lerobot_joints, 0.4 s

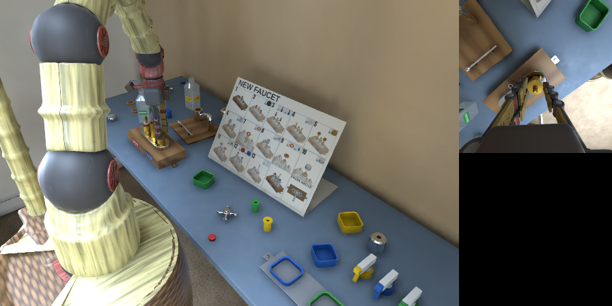R joints -48 24 34 83 0 39 89, 434 447 105, 0 0 -100, -66 -75 0, 33. Torso joints 284. Base. Camera -94 -550 809, 52 62 -59, 76 -65 0
{"j1.pos": -48.0, "j2.pos": 24.4, "j3.pos": 33.7, "j4.pos": 82.9, "j5.pos": -0.2, "j6.pos": 38.7, "j7.pos": 89.1, "grip.pos": 25, "t1.pos": 284.1, "forward.pos": 0.0, "left.pos": 0.0, "turn_left.pos": 0.0}

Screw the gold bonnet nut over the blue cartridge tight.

{"j1.pos": -48.0, "j2.pos": 24.4, "j3.pos": 33.8, "j4.pos": 82.9, "j5.pos": -0.1, "j6.pos": 38.5, "j7.pos": 110.7, "grip.pos": 0, "t1.pos": 284.1, "forward.pos": 0.1, "left.pos": 0.0, "turn_left.pos": 0.0}
